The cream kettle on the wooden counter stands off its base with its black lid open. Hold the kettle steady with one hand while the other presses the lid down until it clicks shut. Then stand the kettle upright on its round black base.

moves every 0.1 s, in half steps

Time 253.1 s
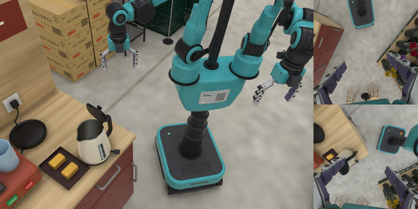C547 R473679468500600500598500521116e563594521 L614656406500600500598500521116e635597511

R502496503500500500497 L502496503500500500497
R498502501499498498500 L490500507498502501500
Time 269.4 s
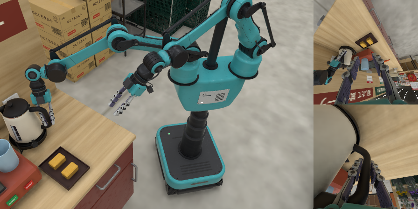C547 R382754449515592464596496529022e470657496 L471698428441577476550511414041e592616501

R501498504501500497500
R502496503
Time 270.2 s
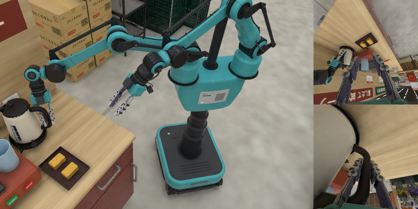C547 R382754449515592464596496529022e470659496 L471698428441577476550511414041e592616501

R501480504499490516500
R502478503497486514500
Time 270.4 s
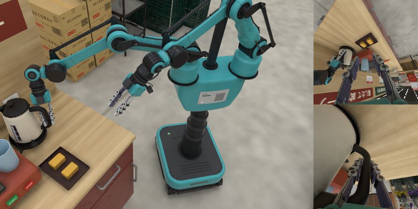C547 R382754449514592464595498532022e470658496 L471698428441577476550511414041e592616501

R502482503499484513500
R501488502498486511500
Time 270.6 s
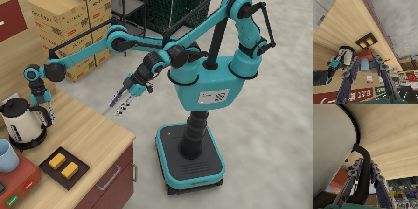C547 R382753449516592465593498536022e470658496 L471698428441577476550511414041e592616501

R499494503
R499498503499496503500
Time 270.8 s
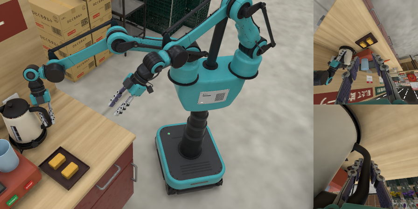C547 R382754449517592465593498538022e470659495 L471698428441577476550511414041e592616501

R501498504502498496500
R502496503
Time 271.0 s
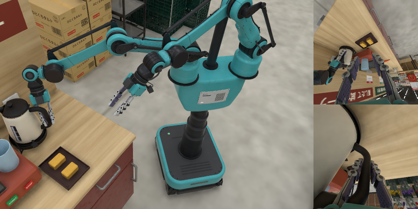C547 R382754449518592465593496538022e469661495 L471698428441577476550511414041e592616501

hold
hold
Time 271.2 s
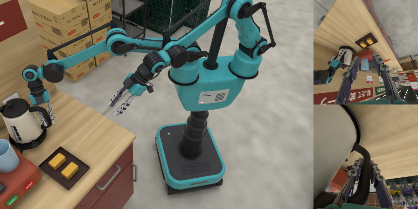C547 R382754449518592464593496537022e469662496 L471698428441577476550511414041e592616501

hold
hold
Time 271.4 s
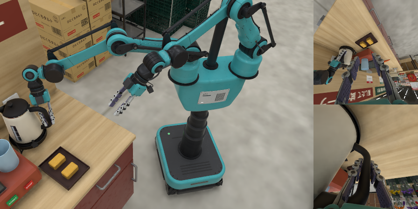C547 R382754449518592464593496537022e469662496 L471698428441577476550511414041e592616501

R503494501504506499500
R503492498503516501500
